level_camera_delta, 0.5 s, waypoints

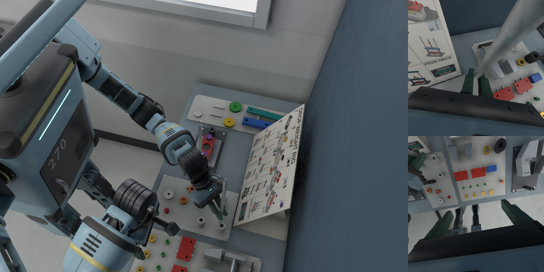R -142 870 306, 0 100 0, -22 0 -98, 110. L 64 1047 433, 46 72 -51, -74 0 -67, 11. Base. Camera 1182, 0 81 58, 100 -1 0

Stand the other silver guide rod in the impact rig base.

R500500500 L394470629500498499489 B500500500
